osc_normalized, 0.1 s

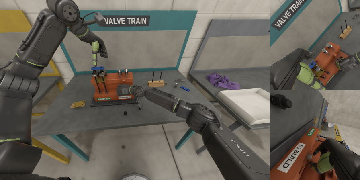R 596 225 96, 78 40 -48, -46 89 0, 12, tips 16 27 124, 16 64 126, 7 45 63, -10 43 56, -22 42 51. L 526 288 352, 0 0 -100, -100 0 0, 96, tips 15 12 123, 21 -106 124, 4 -106 125, -13 -107 122, -28 -104 102. Base. Camera 108 20 534, 75 15 -64, 20 -98 0

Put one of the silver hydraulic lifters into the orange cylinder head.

[-0.085, -0.017, 0.062, 0.001, 0.000, 0.014, 0.59, -0.007, 0.021, 0.000, -0.007, -0.013, -0.001, 0.000, 0.006, 0.006, 0.000, 0.006, -0.006, -0.006, 0.006, 0.006, 0.000, 0.000, 0.000, 0.000, 0.000, 0.000, -1.00, 0.000, 0.000, 0.000, 0.000, 0.000, 0.000, 0.000, 0.000, 0.000, 0.000, 0.000, 0.000, 0.000, 0.000, 0.000, 0.000, 0.000, 0.000]
